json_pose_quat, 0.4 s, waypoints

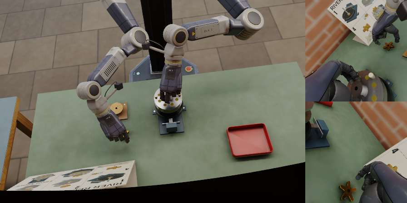R 637 -179 33, 0 0 -100, 83 56 0, 42, tips 15 8 125, 15 86 125, 7 44 74, -10 41 64, -21 40 57. L 531 19 134, 0 0 -100, -97 26 0, 25, tips 14 -26 124, 24 -67 125, 6 -67 125, -10 -40 59, -21 -40 54. Base. Camera 1065 21 1023, -50 -6 -87, 4 99 -9
{"right": {"position": [0.637, -0.179, 0.033], "rotation": [0.000, -0.467, -0.884, -0.001], "gripper": 0.042, "thumb": [0.015, 0.008, 0.125], "index": [0.015, 0.086, 0.125], "middle": [0.007, 0.044, 0.074], "ring": [-0.010, 0.041, 0.064], "little": [-0.021, 0.040, 0.057]}, "left": {"position": [0.531, 0.019, 0.134], "rotation": [0.002, -0.609, 0.793, 0.000], "gripper": 0.025, "thumb": [0.014, -0.026, 0.124], "index": [0.024, -0.067, 0.125], "middle": [0.006, -0.067, 0.125], "ring": [-0.010, -0.040, 0.059], "little": [-0.021, -0.040, 0.054]}, "base": [0.000, 0.000, 0.000]}

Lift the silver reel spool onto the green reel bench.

{"right": {"position": [0.637, -0.179, 0.055], "rotation": [0.001, -0.469, -0.883, -0.001], "gripper": 0.043, "thumb": [0.015, 0.007, 0.124], "index": [0.015, 0.087, 0.125], "ring": [-0.010, 0.040, 0.066], "little": [-0.022, 0.040, 0.059]}, "left": {"position": [0.545, 0.050, 0.181], "rotation": [-0.001, -0.611, 0.792, -0.001], "gripper": 0.011, "thumb": [0.016, -0.043, 0.120], "index": [0.023, -0.058, 0.123], "middle": [0.006, -0.060, 0.122], "ring": [-0.011, -0.042, 0.056], "little": [-0.021, -0.040, 0.052]}}
